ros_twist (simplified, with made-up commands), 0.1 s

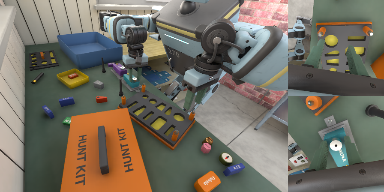R 412 -8 60, 0 0 -100, 99 -17 0, 33. L 385 319 136, -1 1 -100, 100 0 -1, 45. Base. Camera 725 497 419, -47 -63 -62, -83 56 7

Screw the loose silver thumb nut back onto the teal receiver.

right_twist: {linear: {x: 0.000, y: 0.000, z: 0.000}, angular: {x: 0.00, y: 0.00, z: 0.00}}
right_gripper: {position: 0.033}
left_twist: {linear: {x: 0.000, y: 0.000, z: 0.000}, angular: {x: 0.00, y: 0.00, z: 0.00}}
left_gripper: {position: 0.045}
cmd_vel: {linear: {x: 0.000, y: 0.000}, angular: {z: 0.00}}
